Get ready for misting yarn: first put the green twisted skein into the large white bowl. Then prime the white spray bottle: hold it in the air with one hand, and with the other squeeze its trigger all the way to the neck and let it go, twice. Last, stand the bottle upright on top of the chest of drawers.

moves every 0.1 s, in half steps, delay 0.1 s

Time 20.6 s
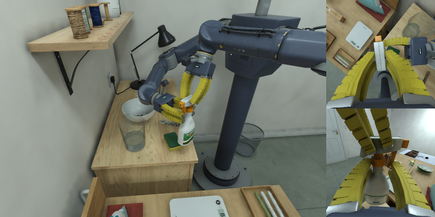C534 R521601384573501432432501427046e505586505 L522586386471590468426500567021e600531344

R500498498498500501535
hold
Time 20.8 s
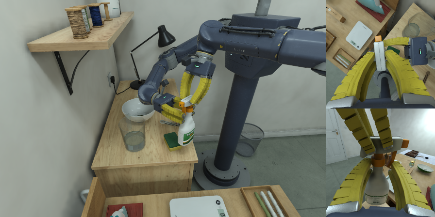C534 R521601384573501432432501427046e505586505 L522586386471590468425500567021e600531344

hold
R502496500500500500500
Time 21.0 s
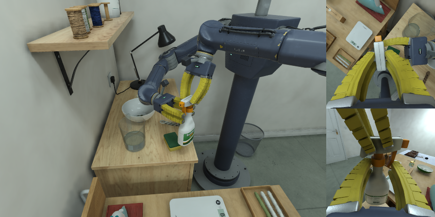C534 R521601384573501432432500427046e505586505 L522586386471590468425500567021e600531344

hold
L499500498500500500500
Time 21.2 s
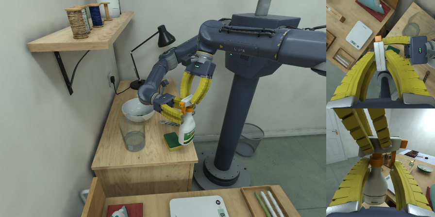C534 R520600384573501432432501427062e505586505 L522586387472591469426500567022e600531344

hold
R498504501
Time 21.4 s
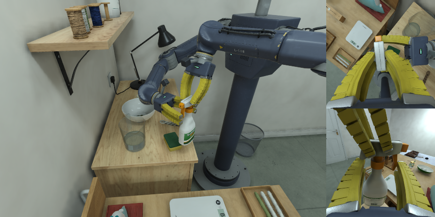C534 R521600384573500432432501427081e505586505 L522587386472591469426500567021e600531344

hold
hold
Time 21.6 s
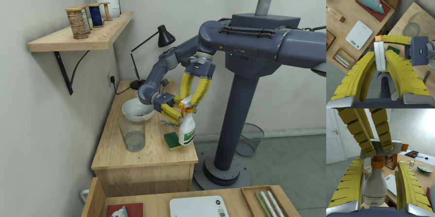C534 R521600384573500432432500427082e505586505 L522587386472591469426500567021e600531344

R500500500500500500460
R500500500500500500460
R500500500500500500460
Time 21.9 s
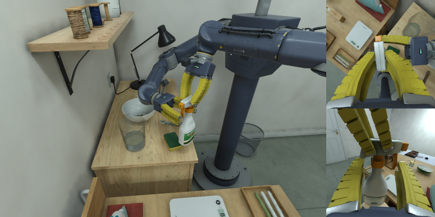C534 R521600384573500432432500427082e505586505 L522587386471591469426500567021e600531344

hold
R500500500500500500460
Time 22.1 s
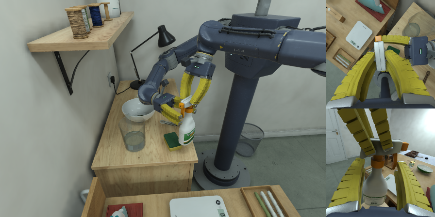C534 R521600384573500432432500427074e505586505 L522587386471591469426500567021e600531344

R502500500500500500466
hold
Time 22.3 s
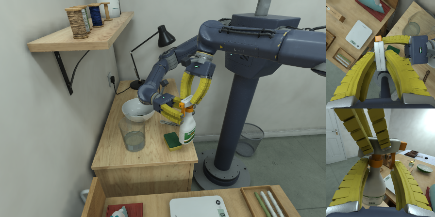C534 R520600384573501432432501427055e505586505 L522586387472591469426500567021e600531344

hold
hold
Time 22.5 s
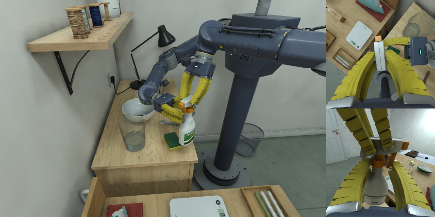C534 R521600384573501432432501427048e505586505 L522586386471590468426500567021e600531344

R500498500
hold
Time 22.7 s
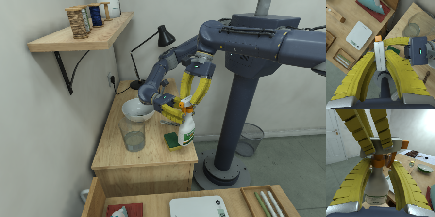C534 R521600384573501432432501427047e505586505 L522586386471590468426500567021e600531344

hold
hold
hold
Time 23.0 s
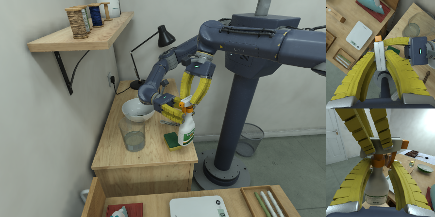C534 R521600384573501432432501427047e505586505 L522586386471590468426500567021e600531344

R500498500500500502537
hold
hold
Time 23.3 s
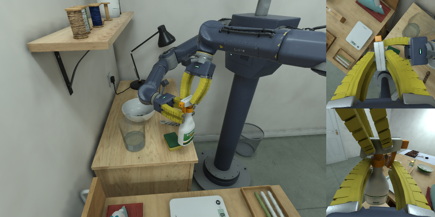C534 R521600384573501432432501427047e505586505 L522586386471590468426500567021e600531344

hold
hold
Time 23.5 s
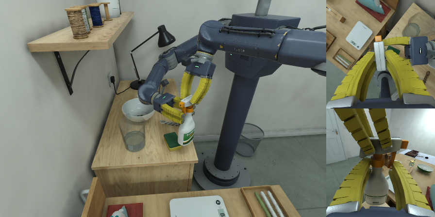C534 R520600384573501432432501427056e505586505 L522586387471591469426500567021e600531344

hold
hold
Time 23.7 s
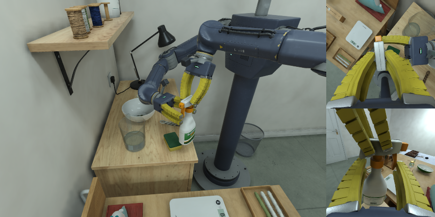C534 R521600384573501432432501427079e505586505 L522587386472591469426500567021e600531344

hold
R495500505
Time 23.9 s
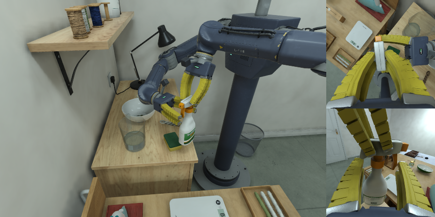C534 R521600384573501432432501427084e504586505 L522587386472591469426500567021e600531344

R484500515
R468500530
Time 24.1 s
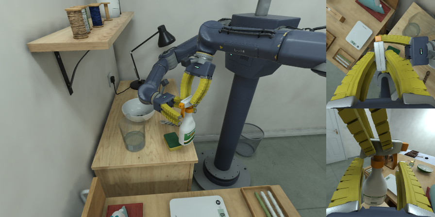C534 R520600384573501432432501427084e504586506 L522587386471591469426500567021e600531344

R453502544
R442504556e482490535
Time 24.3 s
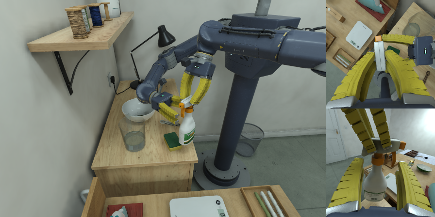C534 R517600387573501432432501427084e503586508 L522587386471591469426500567021e600531344

R436508561e482490533
R434514563e487496530 L492498500
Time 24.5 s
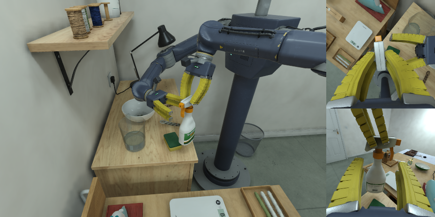C534 R511601394573501432432501427084e501585512 L522587386471591469426500567021e600531344

R431518564e490498524 L475500500
R431520564e494498517 L454502504
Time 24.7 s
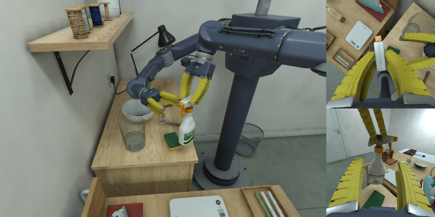C534 R503602400573501432432500427084e499584516 L521587386471591469426500567021e599531344

R431520564 L433504505
R437518559 L415504503
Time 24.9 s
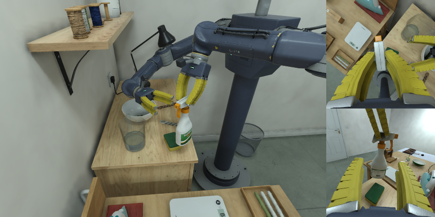C534 R495604408573501432432501427084e498584518 L516587386472591469426500567021e596532346

R444516553 L405506502498500500500
R455514543 L403508504498498501500
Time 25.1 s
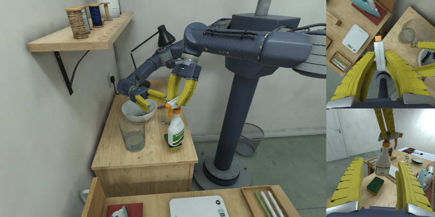C534 R488606414573501432432500427084e498584519 L507588387472591469425500567021e589532349

R468510530 L406512505e435520542
R484504515 L421522504
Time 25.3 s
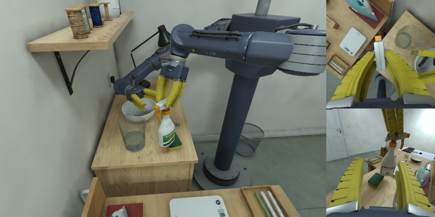C534 R483608419573501432432501427084e498584519 L496590387473591468425501566021e581533354

L444542503
R500500500 L469552501
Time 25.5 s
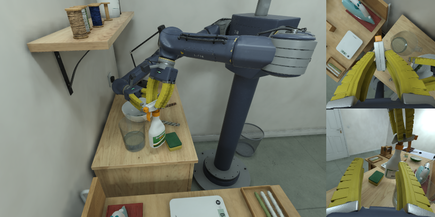C534 R480608421573501432432500427084e498584518 L487592387473591468425501566021e575536359

L490552500
L500540500
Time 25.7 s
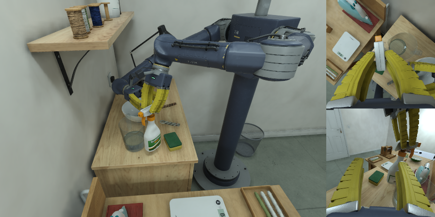C534 R480608421573501432432500427084e498584518 L483598387473591468425501566021e572540360

L501526502
L500512502
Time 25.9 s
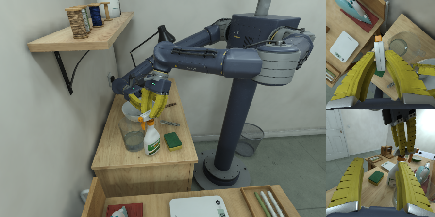C534 R480609421573501432432500427084e498584518 L483604387472590467425501566021e572543360

L500502500
hold
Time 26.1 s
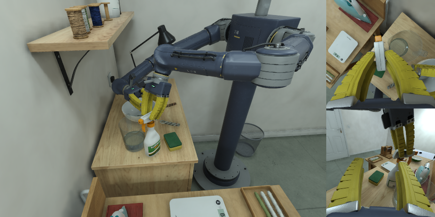C534 R480608421573501432432500427084e498584518 L483606387472590468425500566021e572544360

L502498500
hold
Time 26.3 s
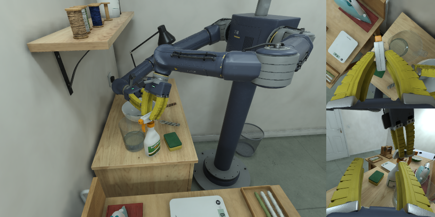C534 R480608421573501432432500427084e498584518 L483606387472590468425500566021e572544360

hold
hold
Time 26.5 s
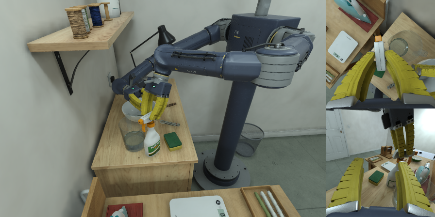C534 R480608421573501432432500427084e498584518 L483606387472590468425500566021e572544360

R500502500
hold
hold
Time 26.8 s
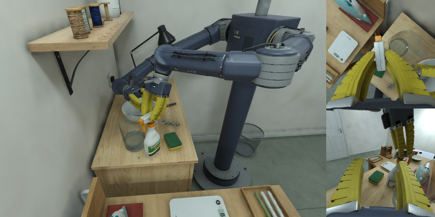C534 R480609421573501432432501427084e499584517 L483606387472590468425500566021e572544360

hold
L500500500500500500540
L500500500500500500540
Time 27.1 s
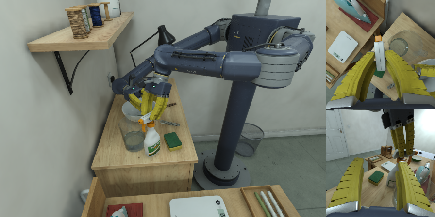C534 R480609421573501432432500427084e499584517 L483606387472590468425500566021e572544360

L500500500500500500540
L500500500500500500540
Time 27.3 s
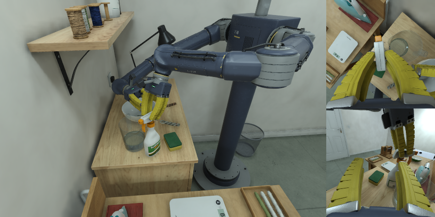C534 R480609421573501432432500427084e499584517 L483606387472590468425500566021e572544360

L500500500500500500539
hold
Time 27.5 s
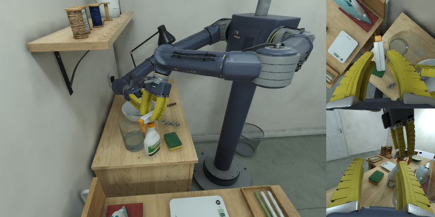C534 R480609421573501432432500427084e499584517 L483605387472590468425500566039e572544360

hold
hold
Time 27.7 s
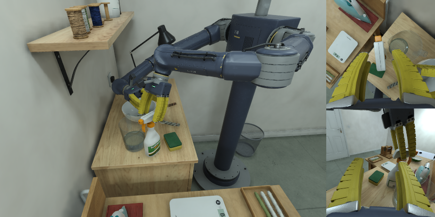C534 R480609421573501432432500427084e499584517 L483605387472590468425500566060e572544360

L501494502500500500503
L503482505
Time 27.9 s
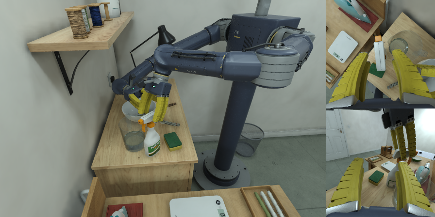C534 R480609421573501432432500427084e499584517 L483605387472590468425500566064e572544360

L506462508500500500509
L512444511
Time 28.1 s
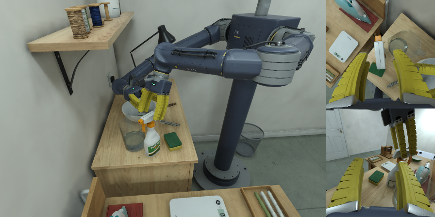C534 R480609421573501432432500427084e499584517 L483603388472590468425500566068e572543360

L513434513500500498508
L511434515e503462505
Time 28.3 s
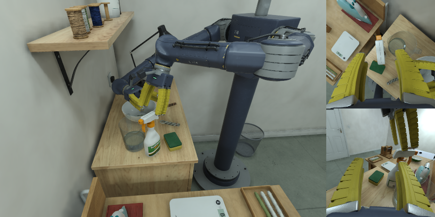C534 R480609421573501432432500427084e499584517 L485596389472590468425500566077e573539360

L509444512500500500503
L508460508
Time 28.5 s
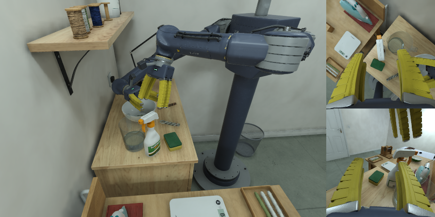C534 R480609421573501432432500427084e499584517 L486589391472590468425500566085e573534361

L505478505
L500492502
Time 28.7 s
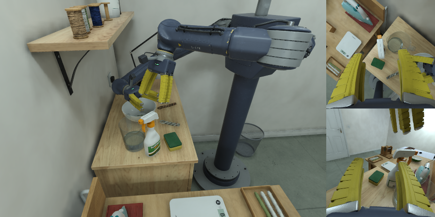C534 R480609421573501432432500427084e499584517 L487585392472590468425500566085e574531361

hold
hold
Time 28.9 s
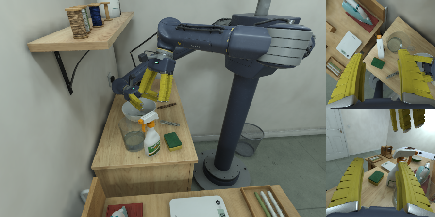C534 R480609421573501432432500427084e499584517 L487584392472590468425500566085e573531361

hold
hold
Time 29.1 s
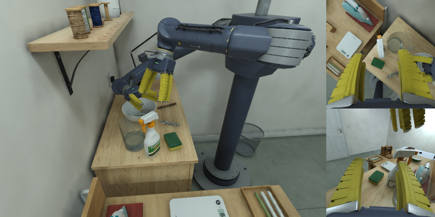C534 R480609421573501432432500427084e499584517 L487584392472590468425500566085e573531361

hold
hold
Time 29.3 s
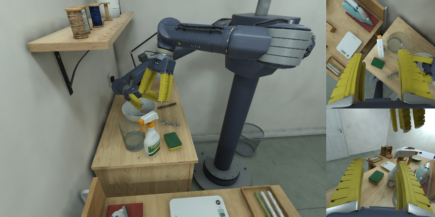C534 R480609421573501432432500427084e499584517 L487584392472590468425500566085e573531361

hold
hold
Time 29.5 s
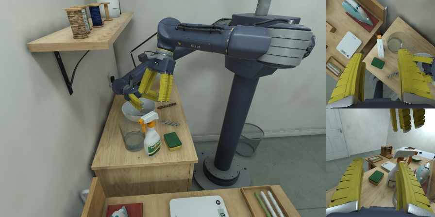C534 R480609421573501432432500427084e499584517 L487584392472590468425500566085e573531361

done
